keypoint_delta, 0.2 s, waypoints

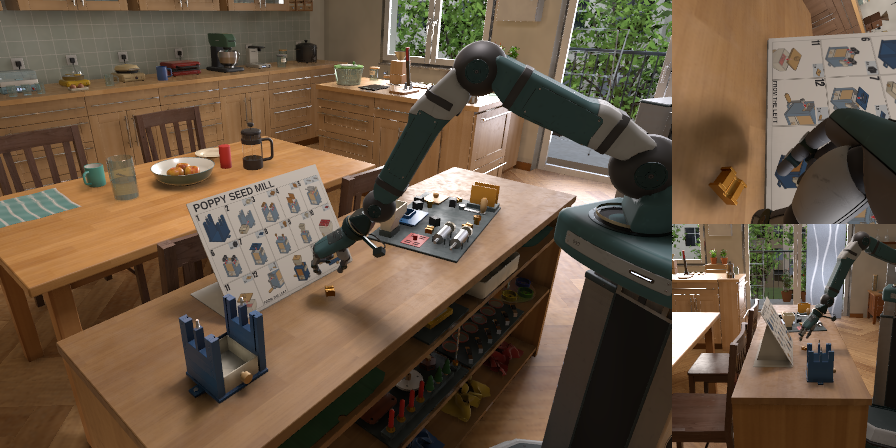R -14 606 1045, -1 92 39, -99 3 -10, 24, tips 15 20 124, 15 74 126, 7 44 74. Base. Camera 1474, 0 42 91, 100 -1 0

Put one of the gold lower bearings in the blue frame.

R500499500504500501495501500t500500500i500500500m500500500 B500500500
